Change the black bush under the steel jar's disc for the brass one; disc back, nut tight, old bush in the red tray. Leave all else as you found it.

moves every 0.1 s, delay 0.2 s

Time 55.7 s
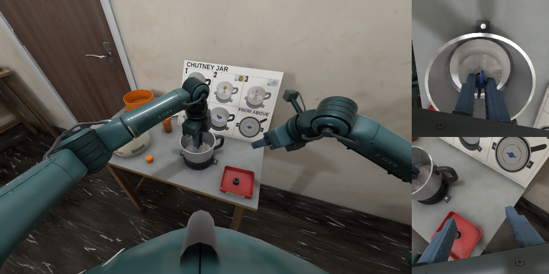C545 R544593338472582550587500549070e620570271 L493614353500600500550500587015e436567305 E499544

L499502500500556500500
L499502500500558500500
L499502500500558501500
L499502500500558501500
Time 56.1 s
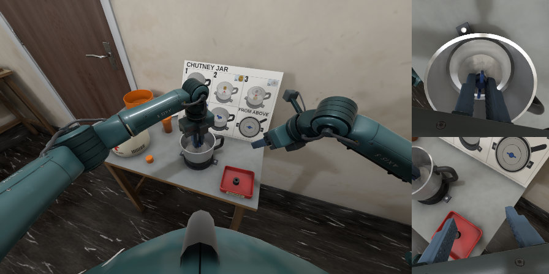C545 R544593338472582550587500549070e620570271 L493614353500600500593500537015e435564306 E499544

L499502501500559501500
L499502501500559501500
L500501501500559501500
L500500501500558501500
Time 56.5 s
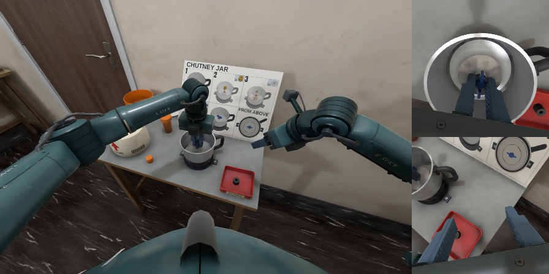C545 R544593338472582550587500549070e620570271 L493614353500600500590500456015e434561307 E499544

L500499501501558501500
L500499501501559501500
L500498501500558501500
L500497501500554500500
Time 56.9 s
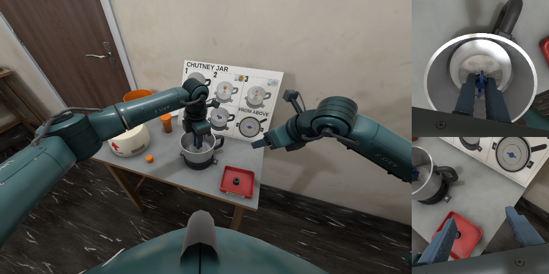C545 R544593338472582550587500549070e620570271 L493614353500600500528500404015e433558307 E499544

L500497501501535500500
L500497501501514500500
hold
hold
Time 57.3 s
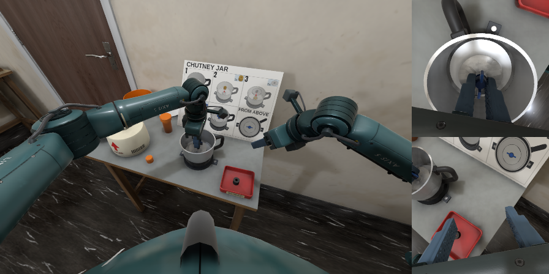C545 R544593338472582550587500549070e620570271 L493614353500600500476500403015e433556307 E499544

L500497501500500500510
L500497501500500500509
hold
hold
L500500499
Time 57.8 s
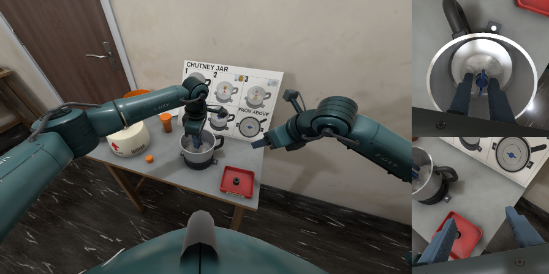C545 R544593338472582550587500549070e620570271 L493613353500600500476500403024e433556308 E499544

L500492499
L500484498500500500476
L497487489
L495496482e484505496
L496503485
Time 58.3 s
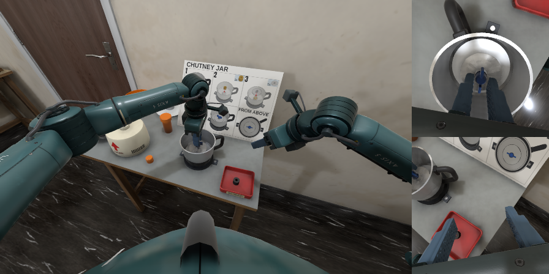C545 R544593338472582550587500549070e620570271 L492609352500600500476500403006e431554308 E499544

L499506494
L501509499
L499509501
L492506504500499500500
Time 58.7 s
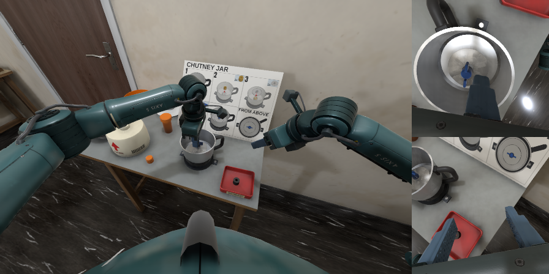C545 R544593338472582550587500549070e620570271 L491611348500600500476500403000e428557307 E499544

L485502508500498500500
L488500514500497500500
L496499519500497500500
L504500521500498500500
